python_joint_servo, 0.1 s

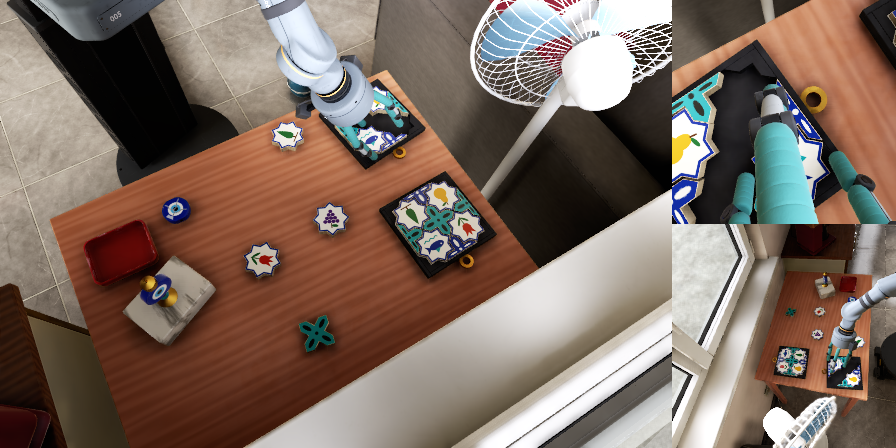R joints -49 56 54 89 -120 -39 57, 662 192 42, 27 40 -88, 96 -12 24, 83. Torso joints 723. Base. Camera 944 -285 836, -24 31 -92, 75 66 2
arm.servo_j([-0.861, 0.970, 0.934, 1.546, -2.096, -0.689, 0.987])
arm.gripper.move(0.083)
torso.move(0.723)
base.move(0.000, 0.000, 0.000)

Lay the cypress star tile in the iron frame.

arm.servo_j([-0.858, 0.967, 0.904, 1.566, -2.105, -0.692, 1.008])
